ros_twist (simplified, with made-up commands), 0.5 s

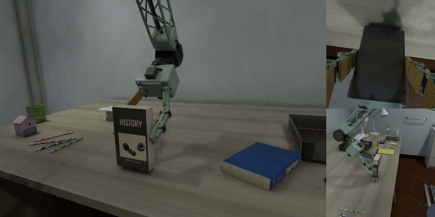R 763 130 109, -76 0 -65, 0 -100 0, 107. Camera 292 -181 292, 88 42 -21, 42 -91 -4

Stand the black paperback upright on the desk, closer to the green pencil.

twist: {linear: {x: 0.001, y: 0.000, z: -0.011}, angular: {x: 0.00, y: 0.00, z: 0.00}}
gripper: {position: 0.095}
